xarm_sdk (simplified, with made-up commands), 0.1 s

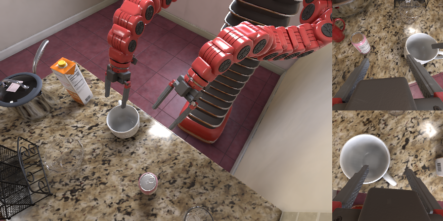R 763 -341 1059, 43 -1 -90, -11 -99 -4, 80. L 767 -117 1147, 63 -29 -73, -38 -92 4, 80. Camera 1004 -7 1623, -47 -21 -86, -50 86 6
right.set_servo_cartesian([763.4, -341.4, 1058.7, -177.5, -25.3, -7.2])
right.set_gripper_position(850)
left.set_servo_cartesian([767.1, -117.2, 1146.6, 177.0, -43.4, -20.3])
left.set_gripper_position(850)

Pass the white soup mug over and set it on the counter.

right.set_servo_cartesian([756.3, -340.6, 1073.5, -176.8, -24.8, -7.0])
left.set_servo_cartesian([767.2, -117.5, 1146.6, 177.0, -43.4, -20.3])
